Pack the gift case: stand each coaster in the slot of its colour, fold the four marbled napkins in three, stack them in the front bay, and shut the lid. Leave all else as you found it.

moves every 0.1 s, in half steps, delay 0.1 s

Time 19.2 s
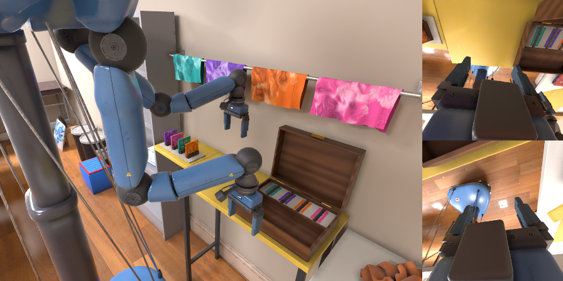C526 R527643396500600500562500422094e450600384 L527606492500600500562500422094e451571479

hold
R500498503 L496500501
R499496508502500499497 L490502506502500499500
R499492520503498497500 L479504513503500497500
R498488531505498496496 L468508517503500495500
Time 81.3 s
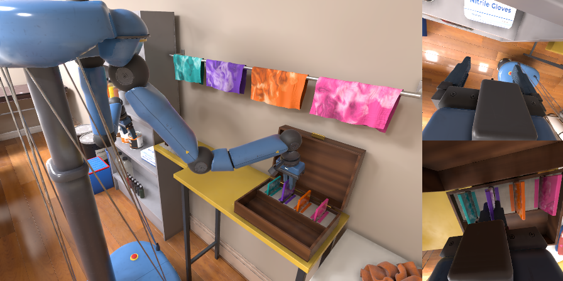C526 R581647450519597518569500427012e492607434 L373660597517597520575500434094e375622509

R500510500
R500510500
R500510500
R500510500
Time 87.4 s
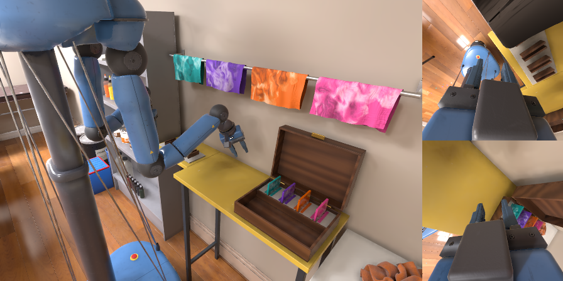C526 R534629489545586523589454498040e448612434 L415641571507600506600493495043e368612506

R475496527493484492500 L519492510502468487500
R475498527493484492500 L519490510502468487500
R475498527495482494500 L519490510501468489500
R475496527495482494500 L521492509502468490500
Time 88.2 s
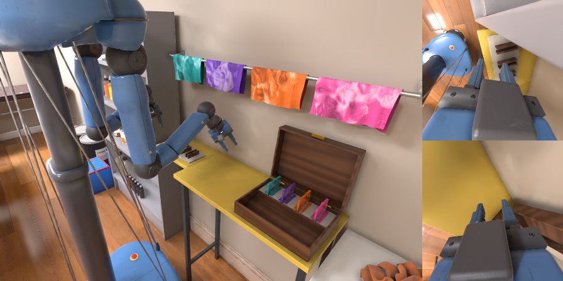C526 R523628501548583527580446525040e444612433 L423638576519597515588477542040e369612507

R475496527495484491500 L519490510504470489500
R477496528496486490500 L520488511505472488500
R475494529499488490500 L520486514508476485500
R475492532501488489500 L520484517510482484500
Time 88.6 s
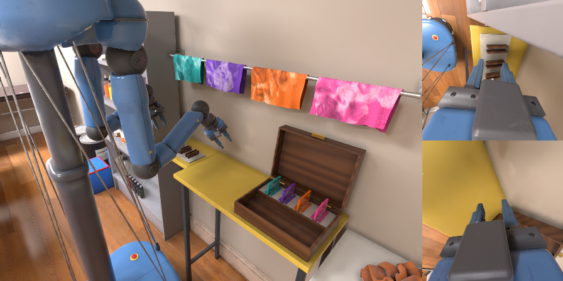C526 R518627507550581530573442537040e443612432 L428636578523595523573467560040e369612507

R475490535505490485500 L523480520513486481500
R475488535508492482500 L524478522519490479500
R476486537511494482500 L525476523523494478500
R477484538513496481500 L527474525523498478500
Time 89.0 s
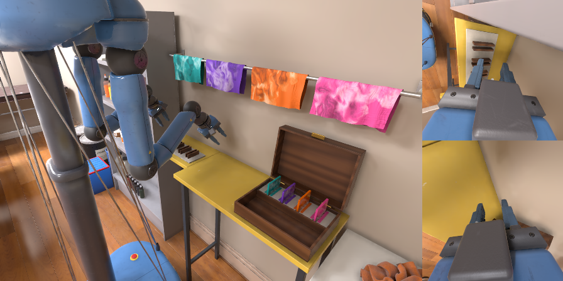C526 R512625515556574536563433540040e442612430 L433632583533588535560452564040e367612505

R477484538514498480500 L527472525526498478500
R476484539516498478500 L525472526526498478500
R476484539514496480500 L525470526524500476500
R475482538514496480500 L525470526526500475500
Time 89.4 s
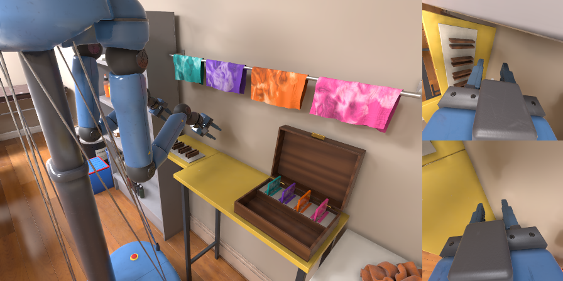C526 R507621523566561544551421534040e440612427 L439626588546573551549431554040e363611501

R475482538516498478500 L524470524527498476500
R476480539516498478500 L521470521526498478500
R477478538516496478500 L520468520526500478500
R478474535517496477500 L516466518526500478500
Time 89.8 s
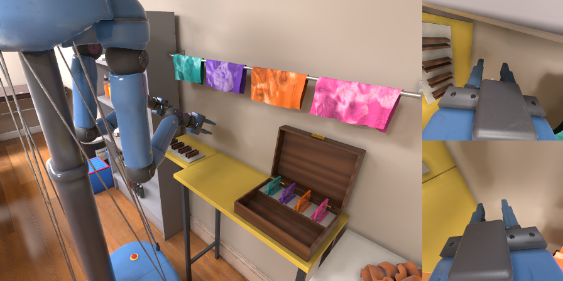C526 R502617532573544552536410525040e440612426 L444619594557552564535415539040e360610498

R476472534517496474500 L512464514524498476500
R476468534517496474500 L509462511526498475500
R478466532520496475500 L507462508527500476500
R476466531522498473500 L502462506526500478500
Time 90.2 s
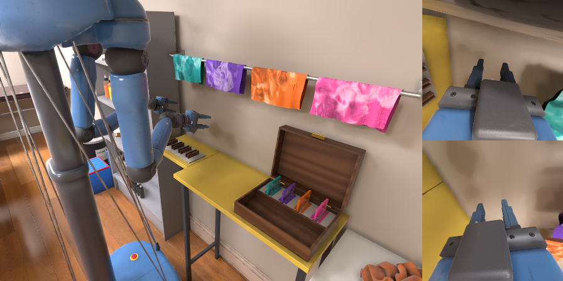C526 R496611540578523558518403514040e441612427 L447611597563528572518404522040e358609496

R476464531522498473500 L502462506526500478500
R476462531522496473500 L502462506526500478500
R478464530520496475500 L501462504526500478500
R477464528519496473500 L500460503526498478500
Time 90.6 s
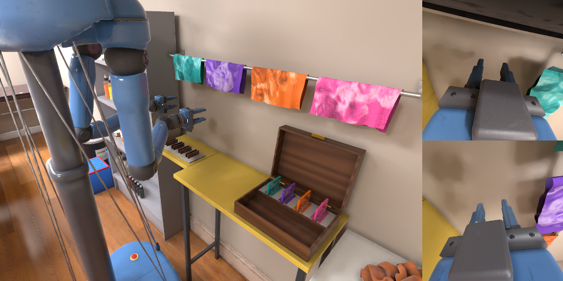C526 R491603546579497562498400497040e441612431 L448603598566503575502400502040e357608494

R477462528521496472500 L498462504524498476500
R477464525522496473500 L498464501526502475500
R477464522522496476500 L496464498527504476500
R477466520520496477500 L496466495526504478500
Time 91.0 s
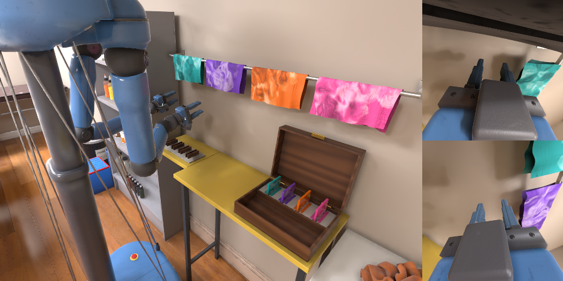C526 R486595553574471561478404481040e441612437 L447595599564476573484403483040e358609495

R477466517522496476500 L492466494524504476500
R479466515520496475500 L491466492524504476500
R481466514520496477500 L491468492524504476500
R479466513520496477500 L491470492523504478500
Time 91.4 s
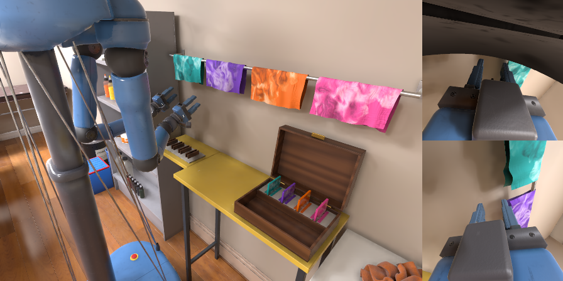C526 R481588557565449557462414466040e442611443 L446587598560452564467412466040e361610497

R481470511519496479500 L491472492523506480500
R482474510516496481500 L491474492521504482500
R487478509514498485500 L492478494517504483500
R491484505511498488500 L493484495512504487500
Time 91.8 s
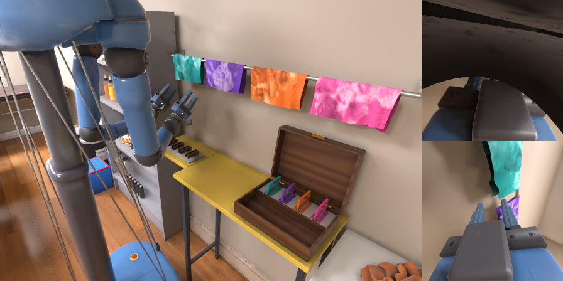C526 R477582559553432551451426454040e442610450 L444581596553433552453426453040e365611502

R493488504508498491500 L495488497509502492500
R494492502 L497494497506500495500
R497494500503500497500 L499496498
hold
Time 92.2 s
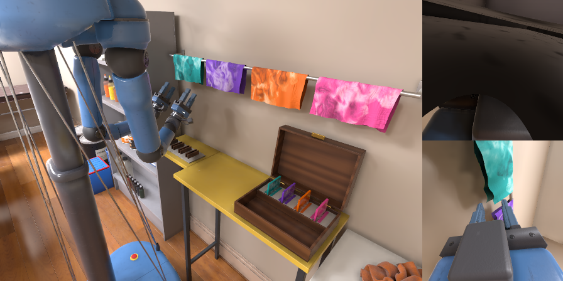C526 R475579560548426547447433449040e443609454 L443579595548426546446433449040e367611504

hold
hold
R501498502 L503498500502500499500
R503496500502500499500 L504498499505500496500
R507494502505500496500 L507496502506500492500
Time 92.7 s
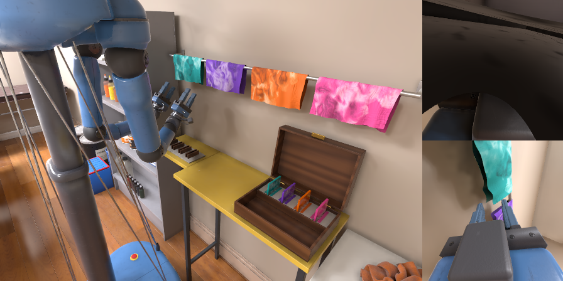C526 R475579560548425546446434448040e443609455 L443578595548425546446434448040e367612505

R510492505505500493500 L510494502509500489500
R512488505506500492500 L514494504512500487500
R514486507509500492500 L515494503515500484500
R514486507509500492500 L515492503517500483500
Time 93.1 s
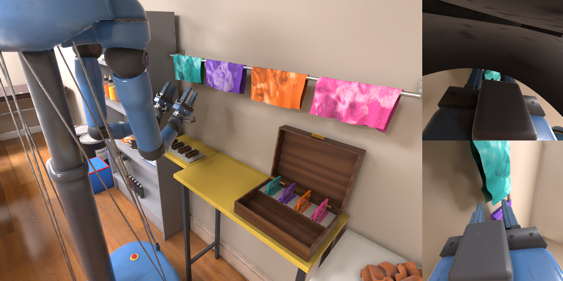C526 R477577561544422543443438446040e444608457 L445578595542419540441442444040e371612510

R515486505508500491500 L515490503515500484500
R514486504506500492500 L513492502514500485500
R510490502506502495500 L511494501511500488500
R506492500505502496500 L508496501509500492500
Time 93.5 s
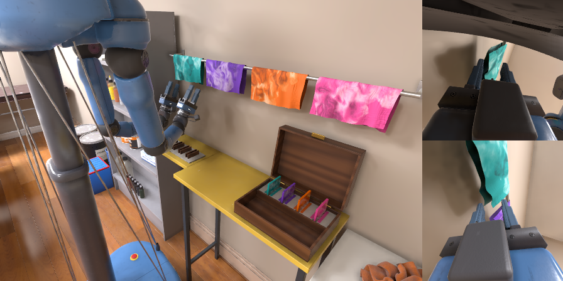C526 R480574563539416538440445442040e446606463 L448576596531410530435457438040e379612519

R504494502503500497500 L504496502506500495500
hold
hold
hold
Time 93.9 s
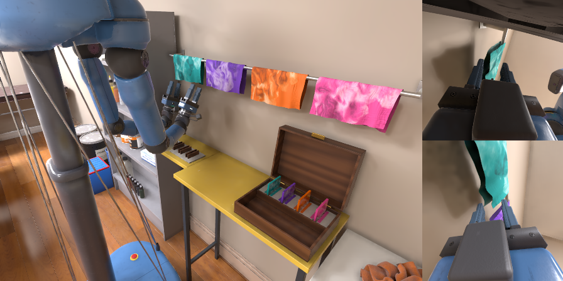C526 R481573563538415536438448441040e447605465 L450575597527407526433463436040e382611523

R499496498 L500496497
R500492500 L502492499
R501486502 L500486500
R501480502 L500480500
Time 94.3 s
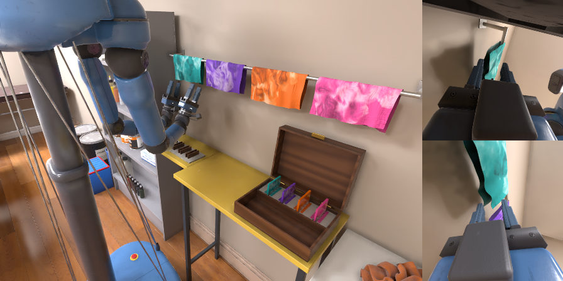C526 R481572563538415536438448441040e447605465 L450575596527407526433462436040e382612523

R503474503 L500474500
R504470502 L501470502
R505468503 L501468502
R505470506 L501470502
